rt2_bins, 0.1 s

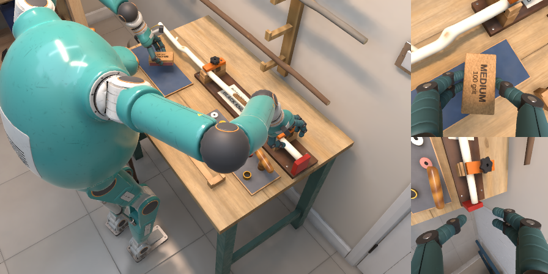R 401 -497 938, 47 -20 -86, 83 -22 50, 46, tips 0 -32 145, 12 31 147, -12 31 146. L 423 173 827, 31 -28 -91, -67 -74 0, 49, tips 0 33 145, 12 -33 146, -12 -33 146. Base. Camera -255 -813 1849, 41 44 -80, 72 -69 0

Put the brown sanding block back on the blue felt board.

0 128 128 128 128 128 128 162 128 128 128 128 128 128 128 128 128 131 109 134 129 129 120 185 128 129 128 128 127 129 128 128 128 128 128 128
